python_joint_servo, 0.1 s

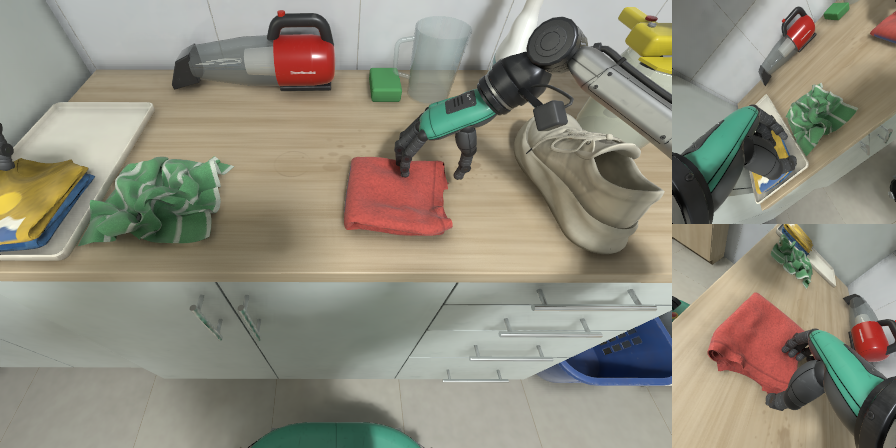R joints 65 46 -54 89 94 -77 -49, 526 -160 918, 0 -3 -100, 15 99 -3, 72, tips 15 3 124, 21 90 125, 4 90 125, -13 91 122, -28 92 108. L joints 75 114 -54 134 97 -60 17, 371 363 1060, -1 0 -100, -99 15 1, 17, tips 15 -24 124, 15 -69 125, 7 -43 74, -10 -40 66, -21 -39 60. Torso joints 248. Base. Head 0 46. Camera 131 0 1292, 60 0 -80, 0 -100 0
right.servo_j([1.137, 0.810, -0.939, 1.551, 1.645, -1.337, -0.854])
right.gripper.move(0.072)
right.move_thumb(0.015, 0.003, 0.124)
right.move_index(0.021, 0.090, 0.125)
right.move_middle(0.004, 0.090, 0.125)
right.move_ring(-0.013, 0.091, 0.122)
right.move_little(-0.028, 0.092, 0.108)
left.servo_j([1.308, 1.991, -0.942, 2.339, 1.695, -1.042, 0.303])
left.gripper.move(0.017)
left.move_thumb(0.015, -0.024, 0.124)
left.move_index(0.015, -0.069, 0.125)
left.move_middle(0.007, -0.043, 0.074)
left.move_ring(-0.010, -0.040, 0.066)
left.move_little(-0.021, -0.039, 0.060)
torso.move(0.248)
base.move(0.000, 0.000, 0.000)
head.move(0.001, 0.801)

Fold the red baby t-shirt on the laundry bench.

right.servo_j([1.163, 0.817, -0.956, 1.553, 1.661, -1.339, -0.845])
left.move_thumb(0.015, -0.025, 0.124)
left.move_index(0.014, -0.069, 0.125)
left.move_middle(0.006, -0.043, 0.073)
